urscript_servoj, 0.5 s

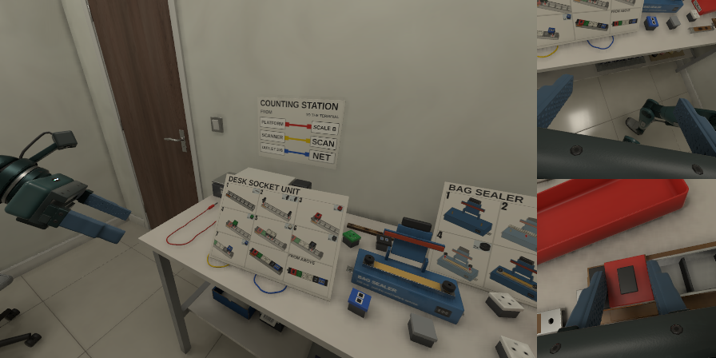R joints 108 137 -117 84 -84 32 -25, 145 -764 69, 57 -39 -72, -57 -82 0, 44. L joints 58 58 -27 102 -68 89 -17, 455 225 342, 15 -74 -66, -89 -40 24, 110. Torso joints 403. Base. Camera 121 -8 566, 91 -8 -41, -9 -100 0
servoj([1.8790, 2.3857, -2.0476, 1.4620, -1.4617, 0.5619, -0.4401]) # right
rq_move(152) # right
servoj([1.0143, 1.0086, -0.4716, 1.7827, -1.1875, 1.5584, -0.2999]) # left
rq_move(0) # left
set_torso([0.403])
set_base([0.000, 0.000, 0.0000])

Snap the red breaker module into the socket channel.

servoj([1.8750, 2.3876, -2.0430, 1.4652, -1.4550, 0.5706, -0.4386]) # right
rq_move(117) # right
servoj([1.0158, 1.0082, -0.4719, 1.7821, -1.1875, 1.5592, -0.2993]) # left
set_base([0.000, 0.000, 0.0001])
